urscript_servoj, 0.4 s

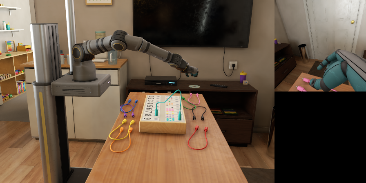R joints 29 69 46 63 21 27 -19, 687 107 153, 0 76 -65, 100 0 0, 16, tips 13 19 104, 13 59 105, 5 36 62. Torso joints 578. Base. Camera 526 -1429 465, -10 96 -26, 99 11 0
servoj([0.5034, 1.1967, 0.8023, 1.1011, 0.3636, 0.4661, -0.3315])
rq_move(205)
set_thumb([0.013, 0.019, 0.104])
set_index([0.013, 0.059, 0.105])
set_middle([0.005, 0.036, 0.062])
set_torso([0.578])
set_base([0.000, 0.000, 0.0000])

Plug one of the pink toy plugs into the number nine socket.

servoj([0.4383, 1.5054, 0.8976, 0.9514, 0.3782, 0.3521, -0.4989])
set_thumb([0.012, 0.019, 0.105])
set_index([0.012, 0.059, 0.105])
set_base([0.000, 0.000, 0.0001])
